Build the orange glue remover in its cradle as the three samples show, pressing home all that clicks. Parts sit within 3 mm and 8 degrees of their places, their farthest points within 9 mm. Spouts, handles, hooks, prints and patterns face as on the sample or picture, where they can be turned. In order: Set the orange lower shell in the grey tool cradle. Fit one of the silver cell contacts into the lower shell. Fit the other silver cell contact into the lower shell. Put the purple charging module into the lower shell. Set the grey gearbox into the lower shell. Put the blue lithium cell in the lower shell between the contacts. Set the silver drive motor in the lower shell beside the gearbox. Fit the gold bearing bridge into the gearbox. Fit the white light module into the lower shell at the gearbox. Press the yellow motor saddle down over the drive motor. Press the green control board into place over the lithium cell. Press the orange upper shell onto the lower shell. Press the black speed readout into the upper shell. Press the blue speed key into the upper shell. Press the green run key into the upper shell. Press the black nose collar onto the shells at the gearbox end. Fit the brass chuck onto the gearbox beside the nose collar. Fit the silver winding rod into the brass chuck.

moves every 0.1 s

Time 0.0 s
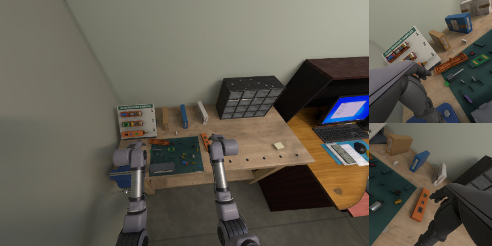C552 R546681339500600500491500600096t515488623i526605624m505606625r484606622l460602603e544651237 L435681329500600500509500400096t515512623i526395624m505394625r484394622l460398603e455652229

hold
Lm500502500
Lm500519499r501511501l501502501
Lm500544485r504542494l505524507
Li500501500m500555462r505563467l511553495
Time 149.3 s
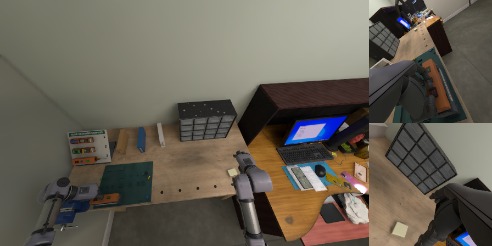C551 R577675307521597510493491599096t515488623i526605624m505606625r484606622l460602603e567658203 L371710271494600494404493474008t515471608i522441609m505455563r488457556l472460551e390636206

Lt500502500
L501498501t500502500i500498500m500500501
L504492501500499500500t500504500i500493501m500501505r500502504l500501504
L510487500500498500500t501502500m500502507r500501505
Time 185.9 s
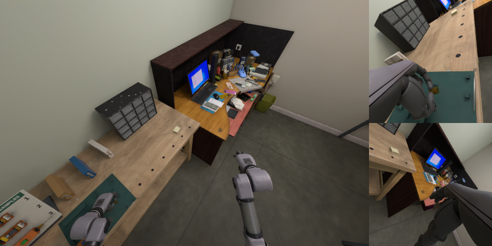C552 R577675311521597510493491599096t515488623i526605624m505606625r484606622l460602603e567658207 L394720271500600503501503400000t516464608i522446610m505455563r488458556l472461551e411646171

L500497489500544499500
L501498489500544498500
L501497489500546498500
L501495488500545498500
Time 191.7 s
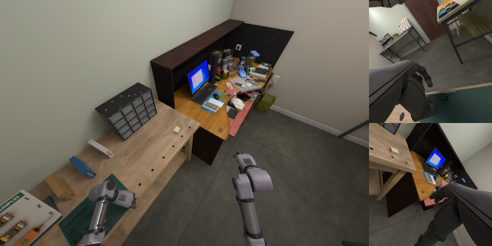C552 R577675311521597510493491599096t515488623i526605624m505606625r484606622l460602603e567658207 L416727269500600500402500520007t516470609i522438610m505457574r489460566l473463560e418653207

L500511501500497501500
L501512501500498500500
L500509501
L500505500
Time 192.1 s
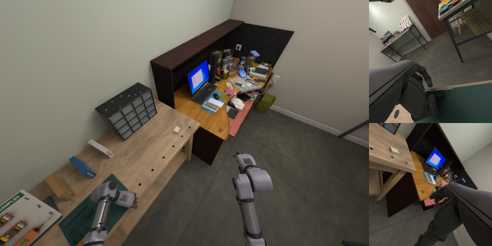C552 R577675311521597510493491599096t515488623i526605624m505606625r484606622l460602603e567658207 L416732270500600500402500517007t516469608i522438610m505457574r489460566l473463560e419653209

hold
hold
Lt500497500i500504499
Lt500496500i500506499
Lt500496500
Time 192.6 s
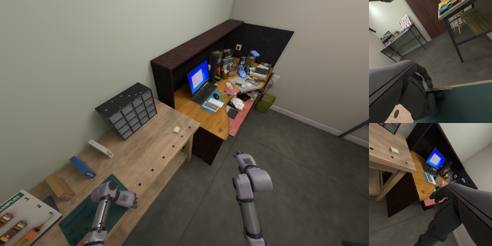C552 R577675311521597510493491599096t515488623i526605624m505606625r484606622l460602603e567658207 L416732270500600500402500517002t516467608i522442609m505457574r489460566l473463560e420653209

Lt500497500i500505500
Lt500498500i500504500
Lt500498500i500504500
Lt500497500i500505500
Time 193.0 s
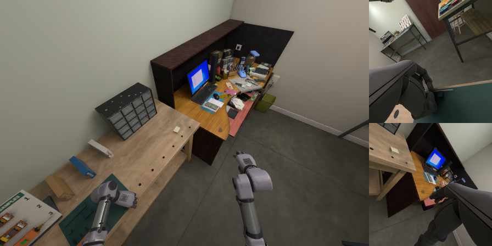C552 R577675311521597510493491599096t515488623i526605624m505606625r484606622l460602603e567658207 L416732270500600500402500517000t516464608i521447609m505457574r489460566l473463560e420653209

Lt500496500
hold
L500501500t500496500
Lt500499499i500502498m500500499
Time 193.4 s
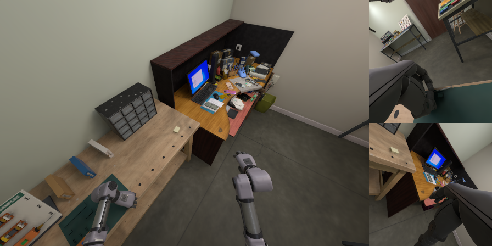C552 R577675311521597510493491599096t515488623i526605624m505606625r484606622l460602603e567658207 L416732270500600500402500517000t516461608i521449610m505457574r489460566l473463560e420653209

Lt500498498i500504497m500500497r500500497l500500498
hold
Lt500497499m500500497r500500497l500500497
Li500504498m500500497r500500497
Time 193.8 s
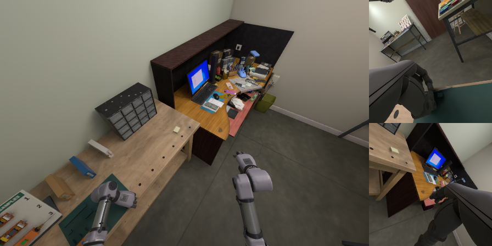C552 R577675311521597510493491599096t515488623i526605624m505606625r484606622l460602603e567658207 L417732270500600500402500517000t516461607i521450609m505457571r489460563l473463557e420653209

Lm500500497l500500498
Lm500500497r500500497l500500498
L500499500
L500496500m500500497r500499498l500500498
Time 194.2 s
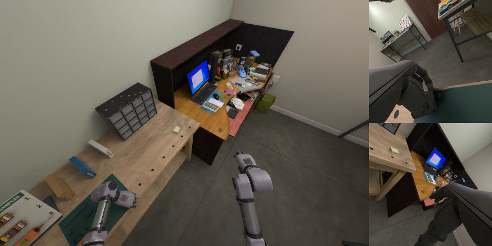C552 R577675311521597510493491599096t515488623i526605624m505606625r484606622l460602603e567658207 L417732270500600500402500517000t516461608i521450609m505457567r489460559l473463555e420653209

L498492501
L496488503
L491487506i500504498m500499499r500499499l500499499
L484488511
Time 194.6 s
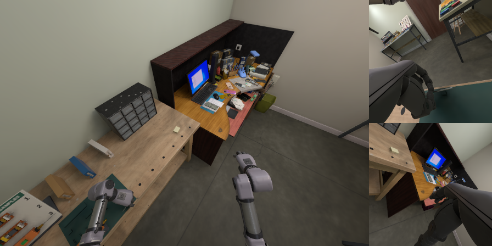C552 R577675311521597510493491599096t515488623i526605624m505606625r484606622l460602603e567658207 L414727271500600500402500517000t515461608i521450610m505456565r488458558l473462553e417652208

L482491510500494500500
L488494502500483500500
L492495492500471499500i500505497l500499499
L493495489500463499500
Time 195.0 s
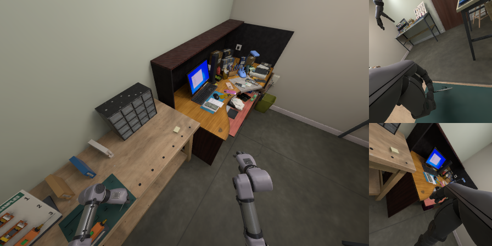C552 R577675311521597510493491599096t515488623i526605624m505606625r484606622l460602603e567658207 L408724272500600500401500486000t515462608i521450610m505456565r488458558l473461552e410650203

L492495490500458499500
L493496491501457498500
L494496491501456498500
L495496492501456499500
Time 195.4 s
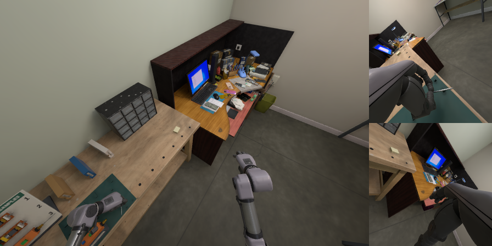C552 R577675311521597510493491599096t515488623i526605624m505606625r484606622l460602603e567658207 L405722268502600500429501429000t515462608i521450610m505456565r488458558l472461552e403645182

L495496493502456500500
L495496492502456500500
L495496492502456500500
L495496493502456500500
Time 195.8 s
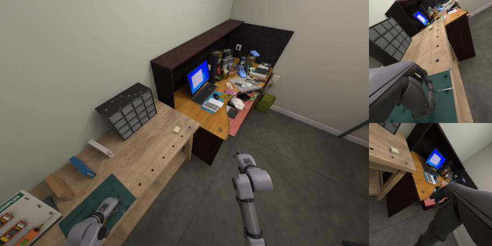C552 R577675311521597510493491599096t515488623i526605624m505606625r484606622l460602603e567658207 L402720265502600503488503401000t515462608i521450610m505456565r488458558l472461552e411644166

L496496493502457501500
L496496493501457501500
L495496492501455501500
L494496492501455502500
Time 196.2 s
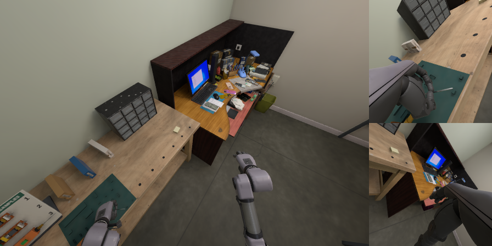C552 R577675311521597510493491599096t515488623i526605624m505606625r484606622l460602603e567658207 L400718261499600504551504414000t515462608i521450610m505456565r488458558l472461552e427648161

L494496491501456502500
L493496491501458502500
L492497490500465502500
L492498490500475501500
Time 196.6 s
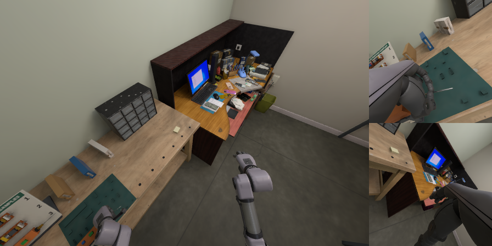C552 R577675311521597510493491599096t515488623i526605624m505606625r484606622l460602603e567658207 L397717257495600504589506455000t515462608i521450610m505456565r488458558l472461552e438652166

L494499491500486501500
L497500495500494501500
hold
hold
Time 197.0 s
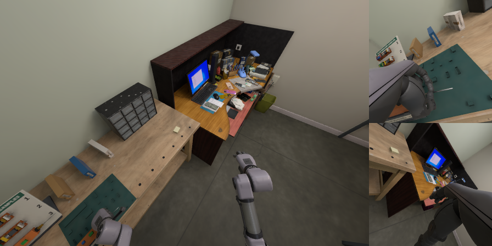C552 R577675311521597510493491599096t515488623i526605624m505606625r484606622l460602603e567658207 L396717256494600504592507462000t515462608i521450610m505456565r488458558l472461552e439652166

hold
L500500500499496500500
L499500499499492500500
L499499499500492500500
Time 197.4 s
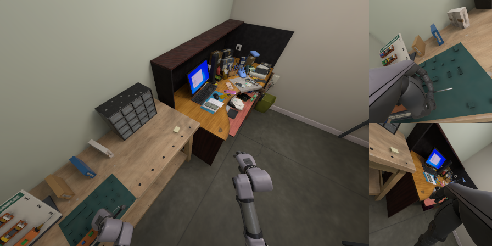C552 R577675311521597510493491599096t515488623i526605624m505606625r484606622l460602603e567658207 L395716255494600503595506469000t515462608i521450610m505456565r488458558l472461552e440653168

L499499499500492500500
L498500498
L498500498
L498500497500500500500
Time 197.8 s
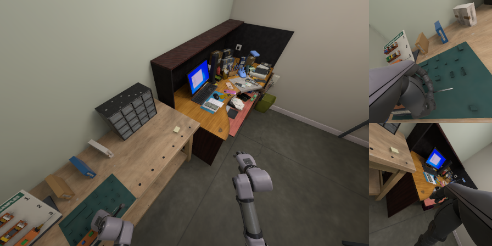C552 R577675311521597510493491599096t515488623i526605624m505606625r484606622l460602603e567658207 L395716255494600503597506475000t515462608i521450610m505456565r488458558l472461552e440653169

hold
hold
hold
L499501499
hold
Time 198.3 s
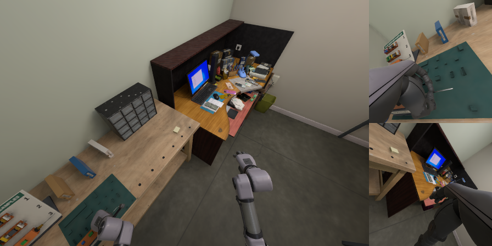C552 R577675311521597510493491599096t515488623i526605624m505606625r484606622l460602603e567658207 L395716255494600503597506475000t516462608i521450610m505456565r488458558l472461552e440653169

L499500500
L499499500
L500498499
L501499498
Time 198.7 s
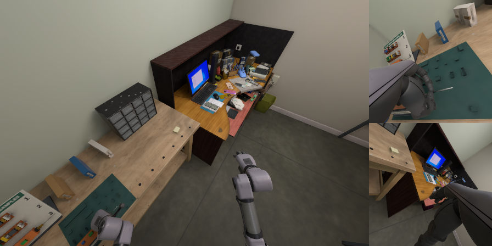C552 R577675311521597510493491599096t515488623i526605624m505606625r484606622l460602603e567658207 L395716255494600502597506475000t515462608i521450610m505456565r488458558l472461552e440653169

L501501498
hold
L499501499
L498501500
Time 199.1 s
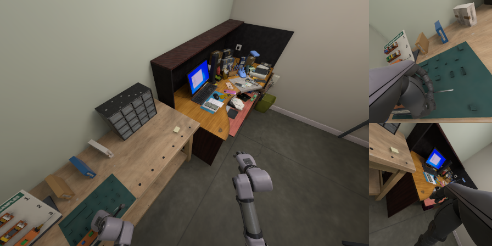C552 R577675311521597510493491599096t515488623i526605624m505606625r484606622l460602603e567658207 L395716254494600502597506475000t515462608i521451610m505456565r488458558l472461552e440653169

hold
L499499499
hold
hold
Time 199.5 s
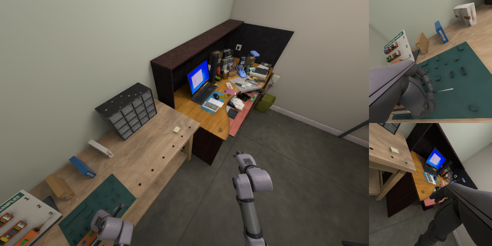C552 R577675311521597510493491599096t515488623i526605624m505606625r484606622l460602603e567658207 L395716255494600503597506475000t515462608i521451610m505456565r488458558l472461552e440653169

hold
L500500500t502496499
L501500501
L500501501
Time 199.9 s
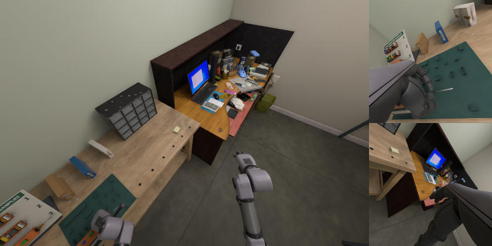C552 R577675311521597510493491599096t515488623i526605624m505606625r484606622l460602603e567658207 L395716255494600502597506475000t516462608i521450610m505456565r488458558l472461552e440653169

hold
L499500500
L498500499
hold
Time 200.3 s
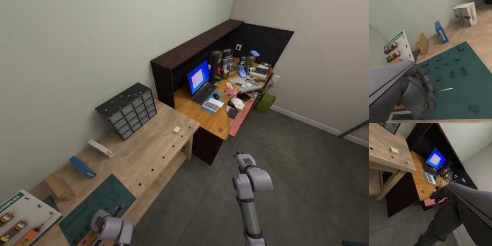C552 R577675311521597510493491599096t515488623i526605624m505606625r484606622l460602603e567658207 L394717255494600502597506475000t516462608i521450610m505456565r488458558l472461552e440653169

hold
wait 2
L500500499
hold
L499500498
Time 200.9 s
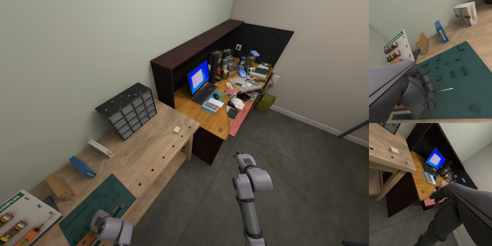C552 R577675311521597510493491599096t515488623i526605624m505606625r484606622l460602603e567658207 L394717254494600502597506475000t516462608i521450610m505456565r488458558l472461552e439653169

L498500497
L498500497
L498500497
hold
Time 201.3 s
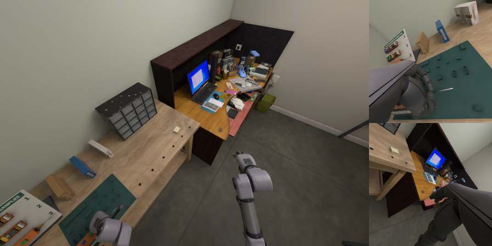C552 R577675311521597510493491599096t515488623i526605624m505606625r484606622l460602603e567658207 L393717253494600502597506475000t516462608i521450610m505456565r488458558l472461552e438653167

L499500498
hold
hold
L499500498
hold
